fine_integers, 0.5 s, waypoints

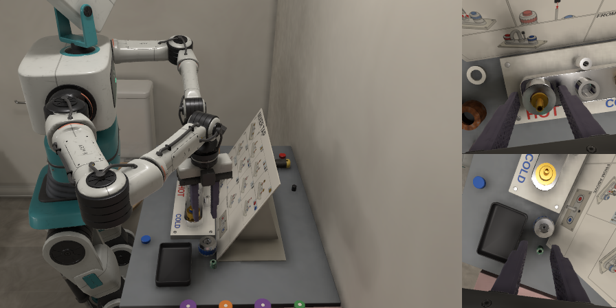R 351 -320 149, 0 0 -100, 100 8 0, 36. L 364 -48 63, 0 0 -100, -18 -98 0, 62. Base. Camera 222 -1113 840, 20 82 -53, 98 -22 3
35080,-32007,14891,21355,23033,55,3619,36406,-4789,6268,31243,-2861,-71,6208,0,0,0

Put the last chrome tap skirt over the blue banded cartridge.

35084,-31996,14916,21354,23032,57,3619,38265,-2885,12797,31186,-2860,580,6208,0,-2,-4
